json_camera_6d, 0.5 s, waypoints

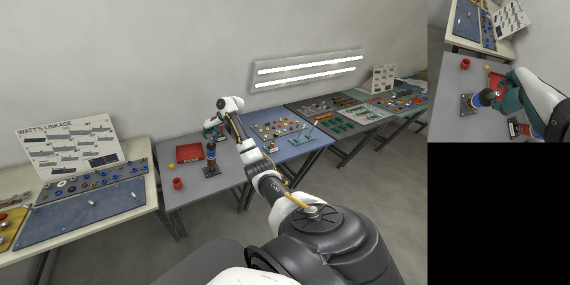R -13 -24 766, 1 73 68, -98 -11 13, 20, tips 14 24 124, 16 73 124, 7 44 69, -10 41 61, -21 40 55. Base. Head -32 43. Camera 806, 0 -73 -68
{"arm": {"position": [-0.013, -0.024, 0.766], "rotation": [-0.176, 0.672, -0.720, -0.984, -0.115, 0.134], "gripper": 0.020, "thumb": [0.014, 0.024, 0.124], "index": [0.016, 0.073, 0.124], "middle": [0.007, 0.044, 0.069], "ring": [-0.010, 0.041, 0.061], "little": [-0.021, 0.040, 0.055]}, "base": [0.000, 0.000, 0.000], "head": [-0.560, 0.749]}

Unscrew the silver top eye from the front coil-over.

{"arm": {"position": [-0.015, -0.024, 0.765], "rotation": [-0.945, 0.224, -0.238, -0.326, -0.642, 0.694], "gripper": 0.017, "thumb": [0.014, 0.024, 0.125], "index": [0.015, 0.070, 0.125], "middle": [0.006, 0.044, 0.073], "ring": [-0.010, 0.041, 0.064], "little": [-0.021, 0.040, 0.058]}, "base": [0.000, 0.000, 0.000], "head": [-0.558, 0.749]}
